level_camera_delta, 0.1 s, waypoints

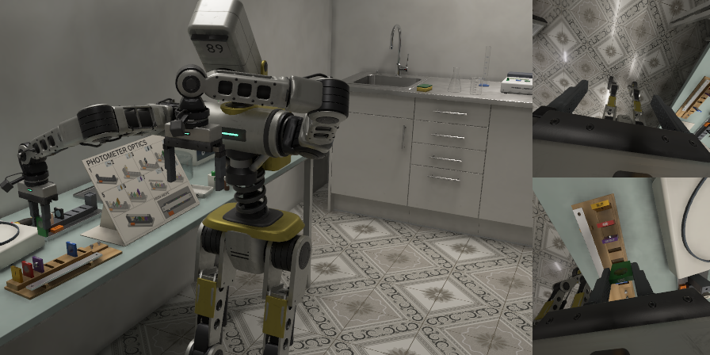R -639 687 1636, 0 100 0, -84 0 54, 35. L -150 424 1240, 0 100 0, -89 0 46, 110. Base. Camera 1639, 0 32 95, 100 0 0

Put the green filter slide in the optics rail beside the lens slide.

R465471540500500500490 L500500500 B500500500
